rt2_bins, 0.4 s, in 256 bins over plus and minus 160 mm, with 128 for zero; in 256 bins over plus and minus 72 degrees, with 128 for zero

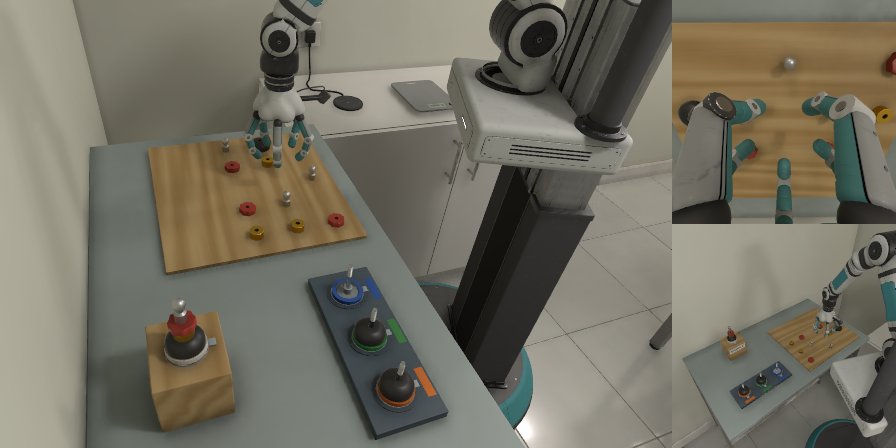R 533 63 93, 0 1 -100, 52 85 0, 76, tips 0 -46 147, 44 -14 147, 27 37 147, -27 37 147, -44 -14 147. Base. Camera 410 991 668, -2 -77 -64, -100 -5 8

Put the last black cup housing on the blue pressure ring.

0 161 60 122 128 128 128 133 128 128 128 128 128 128 128 128 128 128 128 128 128 128 128 128 128 128
